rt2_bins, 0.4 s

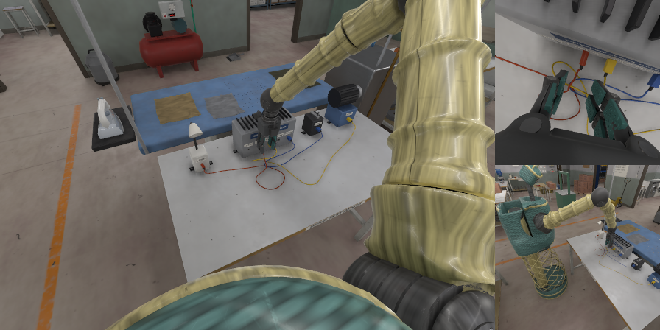R 724 -420 105, 5 1 -100, -2 -100 -1, 44. Base. Head -26 47. Camera 122 -36 738, 61 -30 -73, -44 -90 0

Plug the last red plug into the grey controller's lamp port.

0 85 128 167 127 129 128 71 128 128 128 128 128
